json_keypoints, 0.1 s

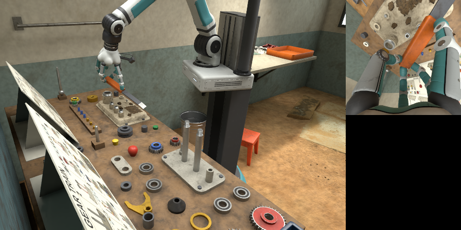R 591 107 195, 16 -24 -96, 93 36 6, 21, tips 0 -16 143, 93 -30 143, 15 20 147, -8 11 143, -89 -29 145. Base. Camera 588 1258 572, -24 -86 -45, -97 25 4
{"arm": {"points": [571.7, 136.0, 310.1, 571.6, 99.9, 193.8, 609.6, 114.4, 196.4], "thumb": [0.0, -16.0, 143.2], "index": [93.1, -30.4, 143.4], "middle": [14.6, 20.1, 146.6], "ring": [-8.3, 11.5, 142.7], "little": [-88.5, -29.1, 144.8]}, "base": [0.0, 0.0, 0.000]}

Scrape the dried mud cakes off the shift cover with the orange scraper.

{"arm": {"points": [564.7, 86.0, 313.0, 573.7, 51.0, 197.9, 598.7, 56.1, 201.1], "thumb": [0.0, 10.0, 124.2], "index": [89.9, -29.6, 145.0], "middle": [-12.4, -11.9, 113.1], "ring": [10.7, 4.5, 132.7], "little": [-88.6, -29.2, 144.7]}}
